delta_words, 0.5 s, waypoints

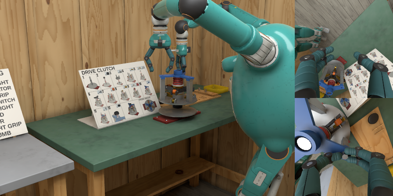R 179 380 1917, 2 100 0, -15 0 99, 6, tips 0 -12 130, 12 9 130, -12 12 131. L 50 288 1527, -1 100 1, -100 -1 9, 50, tips 0 34 145, 12 -33 147, -12 -33 146. Base. Camera 604, 0 26 96, 100 1 0

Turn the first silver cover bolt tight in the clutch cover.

R cw 1 open 15t500492500i500509500m500506499 L right 0 open 1t500500500i500500500m500500500 B500500500
